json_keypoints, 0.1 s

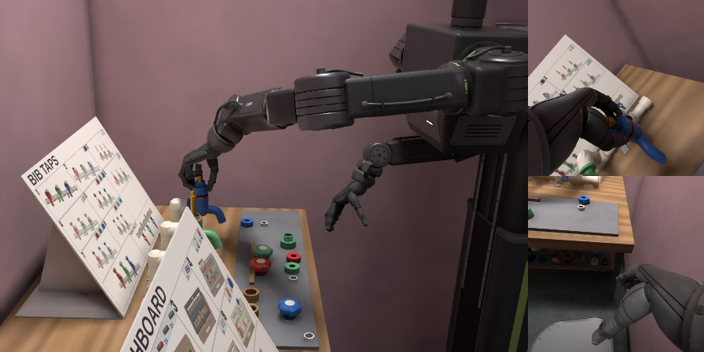R 207 -198 -25, -3 54 -84, 84 -44 -31, 81, tips 13 -10 103, 18 89 104, 3 90 105, -11 90 102, -24 88 86. L 584 -92 129, 0 0 -100, -94 34 0, 26, tips 12 -19 104, 20 -57 104, 5 -59 104, -8 -36 47, -18 -35 43. Camera 573 1100 570, -11 -94 -33, -99 10 3
{"right": {"points": [210.1, -263.0, 76.3, 164.6, -175.9, -8.9, 249.1, -220.6, -40.3], "thumb": [12.6, -10.4, 103.3], "index": [17.7, 89.0, 104.3], "middle": [3.3, 89.6, 105.3], "ring": [-10.5, 89.9, 102.2], "little": [-23.7, 87.8, 85.8]}, "left": {"points": [583.8, -91.3, 249.2, 562.5, -83.7, 129.1, 605.9, -99.5, 129.3], "thumb": [11.8, -18.9, 104.2], "index": [20.0, -57.0, 104.5], "middle": [4.9, -58.5, 104.3], "ring": [-8.3, -35.7, 47.1], "little": [-18.1, -34.8, 42.9]}}

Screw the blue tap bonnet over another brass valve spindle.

{"right": {"points": [210.5, -262.8, 76.3, 165.0, -175.8, -9.0, 249.4, -220.5, -40.4]}, "left": {"points": [584.3, -91.1, 247.2, 570.3, -84.8, 127.1, 598.5, -97.8, 127.2], "thumb": [13.8, -46.9, 94.7], "index": [18.1, -45.9, 101.1], "middle": [4.4, -46.6, 99.9], "ring": [-8.3, -35.8, 47.0], "little": [-17.8, -34.9, 42.9]}}
